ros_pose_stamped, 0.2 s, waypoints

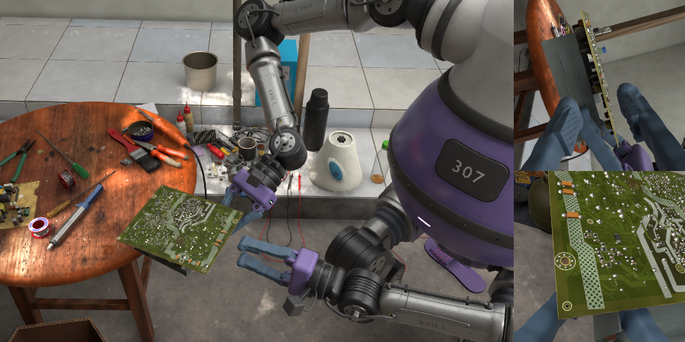R 463 -310 90, 88 -2 -48, 3 -100 9, 1. L 482 -215 124, 38 -92 3, 0 3 100, 32. Camera 867 162 835, -53 -50 -69, -71 71 3
right_pose: {position: {x: 0.4628, y: -0.3099, z: 0.0897}, orientation: {x: 0.859, y: 0.036, z: 0.510, w: 0.031}}
right_gripper: {position: 0.0009}
left_pose: {position: {x: 0.4818, y: -0.2152, z: 0.1240}, orientation: {x: 0.682, y: 0.138, z: 0.137, w: 0.705}}
left_gripper: {position: 0.0325}

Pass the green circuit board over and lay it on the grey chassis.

right_pose: {position: {x: 0.4592, y: -0.3493, z: 0.0906}, orientation: {x: 0.856, y: 0.009, z: 0.514, w: 0.054}}
right_gripper: {position: 0.0000}
left_pose: {position: {x: 0.4678, y: -0.1826, z: 0.1350}, orientation: {x: 0.710, y: 0.145, z: 0.129, w: 0.676}}
